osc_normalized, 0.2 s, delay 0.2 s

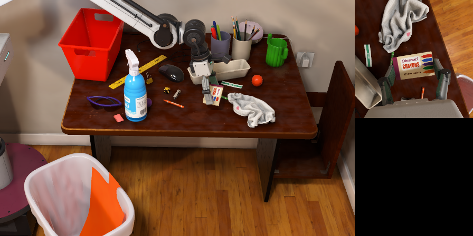R 939 -102 75, 30 -8 -95, -24 -97 0, 95. Base. Camera 775 -1481 1130, 2 76 -65, 100 -1 2

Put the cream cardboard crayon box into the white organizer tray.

[-0.002, 0.106, 0.027, -0.015, 0.103, 0.322, -0.42, 0.000, 0.000, 0.000]
